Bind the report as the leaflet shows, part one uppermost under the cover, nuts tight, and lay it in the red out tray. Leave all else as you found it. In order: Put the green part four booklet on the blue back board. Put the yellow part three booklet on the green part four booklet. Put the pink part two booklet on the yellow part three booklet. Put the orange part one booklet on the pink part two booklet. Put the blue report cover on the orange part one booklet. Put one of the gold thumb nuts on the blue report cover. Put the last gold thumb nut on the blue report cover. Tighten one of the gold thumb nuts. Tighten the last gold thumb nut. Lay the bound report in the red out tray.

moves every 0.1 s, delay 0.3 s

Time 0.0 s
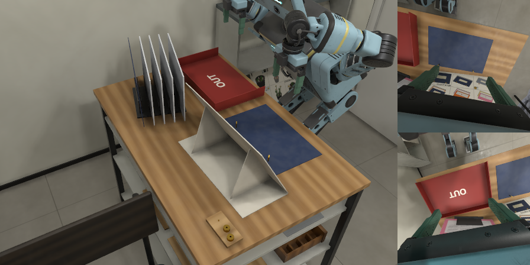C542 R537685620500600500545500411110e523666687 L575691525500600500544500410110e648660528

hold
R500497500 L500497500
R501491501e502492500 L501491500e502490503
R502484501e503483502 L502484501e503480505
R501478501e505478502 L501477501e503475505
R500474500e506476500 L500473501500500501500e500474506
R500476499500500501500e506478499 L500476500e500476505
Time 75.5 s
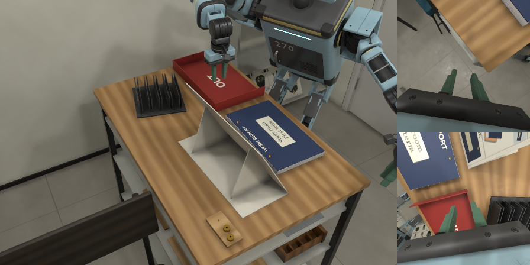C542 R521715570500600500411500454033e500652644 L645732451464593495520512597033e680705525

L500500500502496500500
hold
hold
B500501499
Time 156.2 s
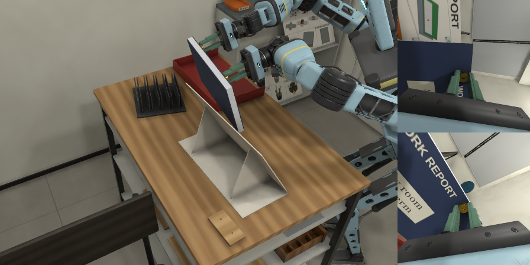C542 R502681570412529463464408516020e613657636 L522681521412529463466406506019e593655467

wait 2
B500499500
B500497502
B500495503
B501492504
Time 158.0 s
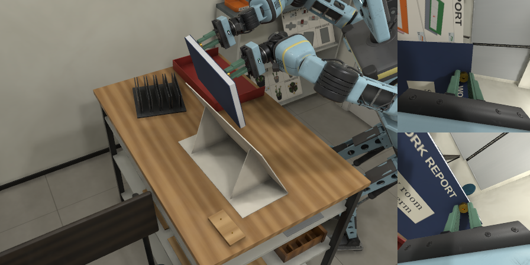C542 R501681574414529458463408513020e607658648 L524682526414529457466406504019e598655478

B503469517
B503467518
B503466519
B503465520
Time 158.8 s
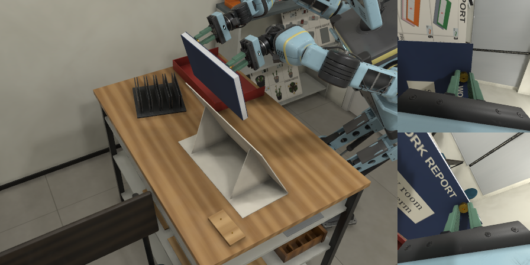C542 R498681581419529449462408509020e595658666 L526682536419529449466406501019e605655496

B504461521
B503461521
B503460522
B504460523
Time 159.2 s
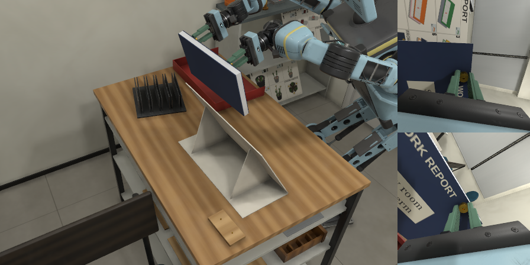C542 R496681585423529443461408506020e586658678 L527682543423529443466406498019e609655509

B504460522
B503460522
B503461522
B504461522
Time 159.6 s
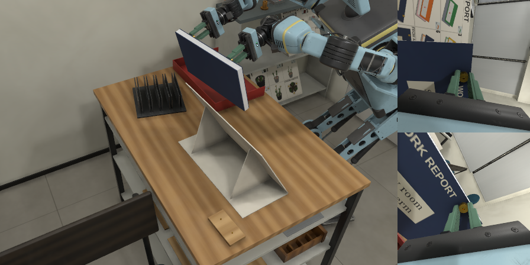C542 R494680589426529439461408504020e579658686 L528681548427529438466406496019e611655518

B504461521
B503462521
B503462521
B503462521
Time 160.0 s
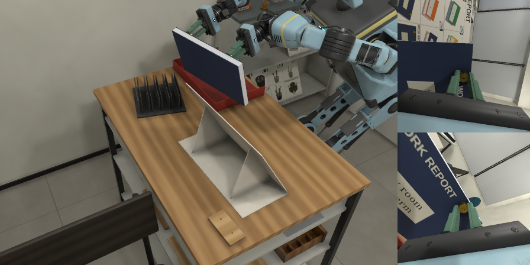C542 R491680593431529434460408502020e569658695 L528681555431529434466406494019e613655530

B503463520
B503465519
B503466519
B503468518
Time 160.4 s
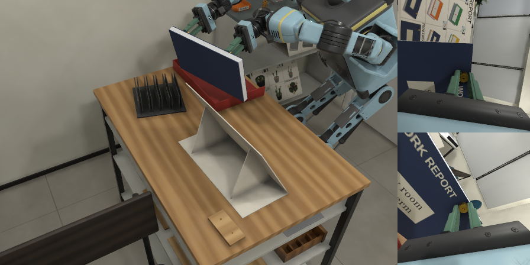C542 R488681597436529429460408499020e557658706 L527682561436529429467406492019e614655545

B503468518
B503469517
B502471516
B502473515
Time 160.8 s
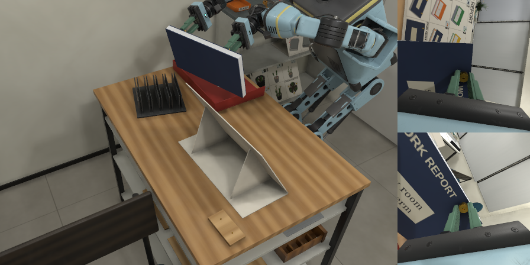C542 R485681600440529425461408496020e548658713 L526682567440529425467406490019e614655555

B502475514
B502476513
B502478512
R501497501499500501500 B502479512
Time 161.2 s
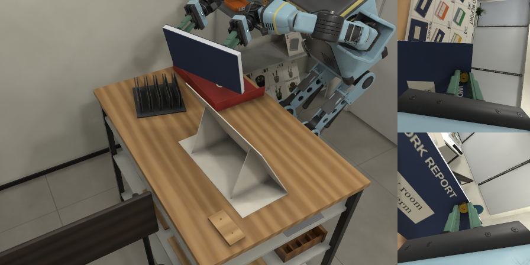C542 R483681602444529422461408495020e541658718 L525682571444529422468406488019e613655563

R501497501 B501482510
B501484509
B501486508
B501487507
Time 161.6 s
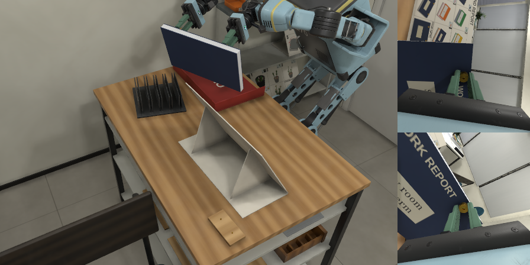C542 R481681604446528421461408493020e536658721 L524682574446529421468406487019e613655568

B501489506
B501492505
B500494503
B500496502
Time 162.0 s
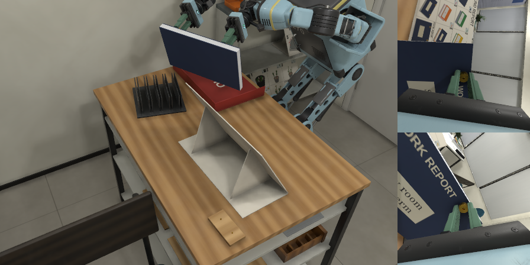C542 R479681605448528419461408492020e531658724 L524682577449529419469406486019e612655574

hold
hold
hold
R501498501500500500500 L501498501500500500500
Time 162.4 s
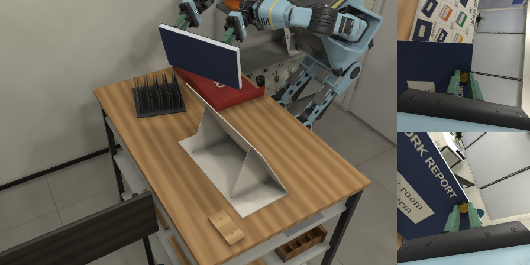C542 R479681606449528419462408492020e530658724 L524682577449529419469406486019e612655575

L501498501
hold
hold
R507500509500503500500 L503500505500503501500
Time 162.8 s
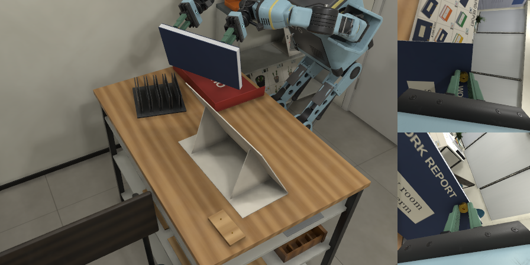C542 R479681606449529419461408492020e530658724 L524682577449529419468406486019e612655575

R513502521500507500500 L505502510500507501500
R520504534499511500500 L508503518499511501500
R525506543499514501500 L509505523499514501500
R528507546499515501500e499500529 L509507525500515501500
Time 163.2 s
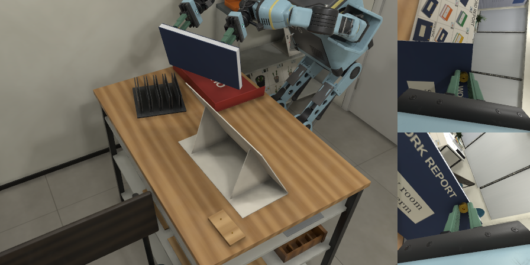C542 R481682608446529421461408492020e528659728 L524683578447530421468406486019e614656573

R529507546500515500500e502495524 L509507525500516501500
R531507546500516500500e503494518 L508507526500516501500
R530509545499516500500e502497513 L508508527500516500500
R525513537499513500500e501499507 L506512523500513500500
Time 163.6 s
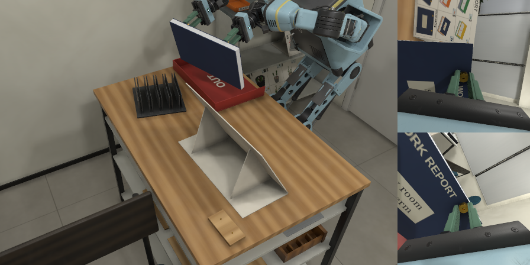C542 R490685624433528432461408500020e527660739 L527686587433529432466406493019e617656570

R519517528500510501500 L504518518500509501500
R510524515500506501500 L503525509500505501500
R503528504500502500500 L501528502e494512499
R498528500501501498500 L499527498500500498500
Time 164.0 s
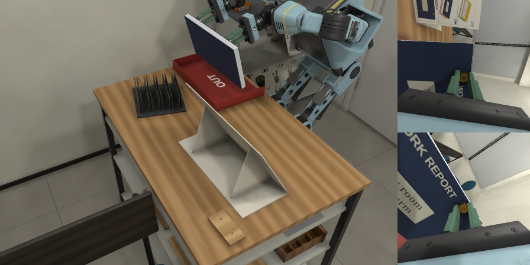C542 R503690644418528450462408510020e528659745 L531691599418530451466406501019e621659565

R495523498502501497500 L496521497501500497500
R489515495503500494500e499503496 L490514494504500494500
R483509491505500491500e501496495 L484509490506500491500
R480505489506500489500e501496494 L481506487506500489500
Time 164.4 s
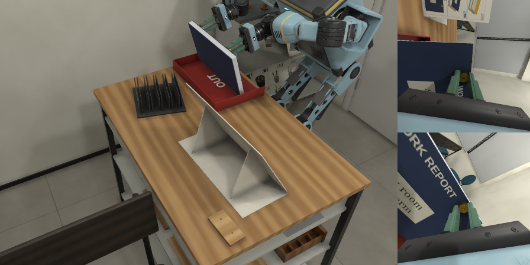C542 R504701646417529453462408510020e526664743 L531702600417530453465406501019e619663565

R480506489507501489500e501496491 L480507487506499488500
R480508489506501489500e501497488 L480508487507499488500
R480508489506500489500e501498487 L481509486507499489500
R481509489506500489500 L482511486507499489500
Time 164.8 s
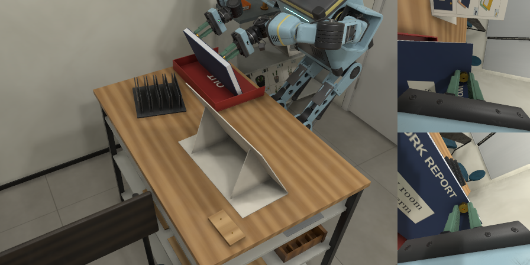C542 R496707642423546456448415502020e526664739 L523708596423547457451413494019e617665566

R481509490506501489500 L482512487507499489500
R483511491506501489500 L483514488507499489500
R485513493507501488500 L486516489507499488500
R492514496507500488500 L493518493507498488500
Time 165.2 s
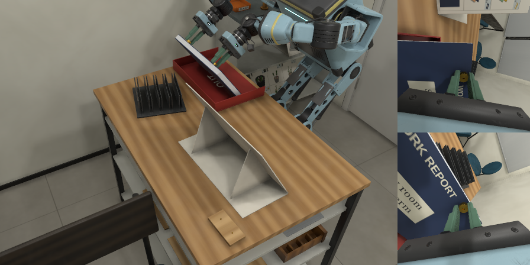C542 R487712636433563462433426494020e526664733 L514713591433564463436425485019e613667568

R499517500507501487500 L500520497507498487500e489507509
R506521504508501486500 L508524501508499485500e490506508
R509522506508500486500 L511525504509499485500
R511522507508500487500 L513525506508499486500
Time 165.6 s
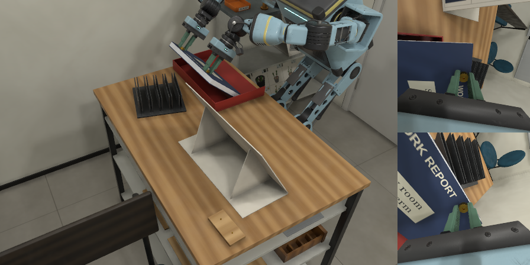C542 R482719633446578469421440487020e526667725 L508719588446578470424439478019e608670572

R512523508508500487500 L515526507508498486500
R514524509508501487500 L516527508508499486500
R514524509508501487500 L516527507508499486500
R511523507507500488500 L514526506507499487500
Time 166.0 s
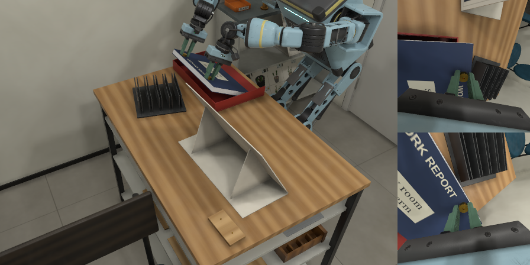C542 R486728635464591479410460481020e526672721 L512729590464591480413459472019e604674575

R508521506507500489500 L510524504506499488500
R504519504506501490500 L506521502506499489500
R500515501505501492500 L503518500505499491500
R498513500505500493500 L501516499504499492500
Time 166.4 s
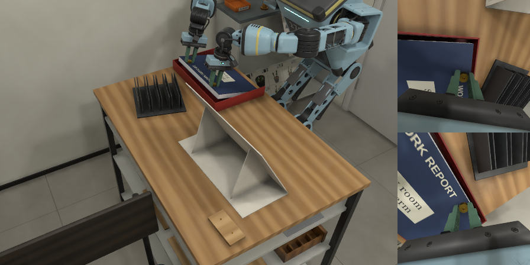C542 R491739638483598490404481478020e526678716 L517740592483598491407481469019e600681578

R498512500504500493500 L500515499504499492500
R498510501503501495500 L501512499503499494500
R499506501502501497500 L502508499501499496500
R499502501 L502504499500499498500
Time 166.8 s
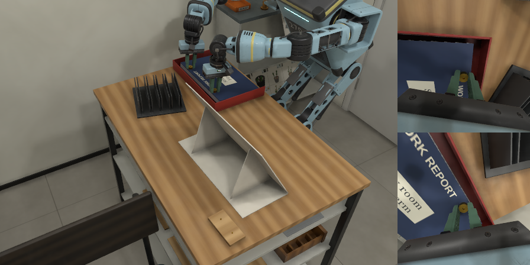C542 R491747638496600498403496477020e528684708 L517747592496600498405496468019e595687585

hold
hold
R500499500500500500500 L500499500500500500500
hold
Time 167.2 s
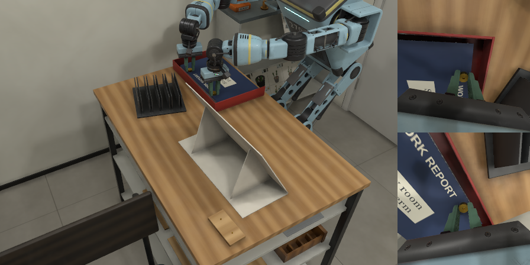C542 R491748638500600499403500477020e529686705 L517749592500600500405500468019e594689588

hold
hold
R500498500
hold
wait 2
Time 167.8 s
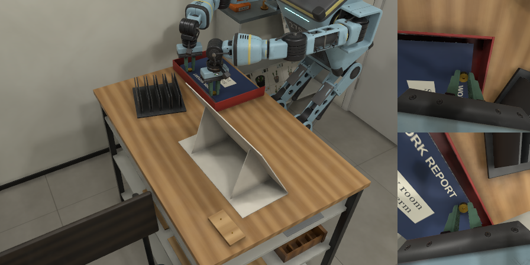C542 R491748638500600499403500477020e529686705 L517749592500600500405500468019e594688587

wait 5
R500500500500500500510 L500500500500500500511
hold
hold
hold
R500497500 L501497501500499499500
R500490501501500500500 L502491500500499498500
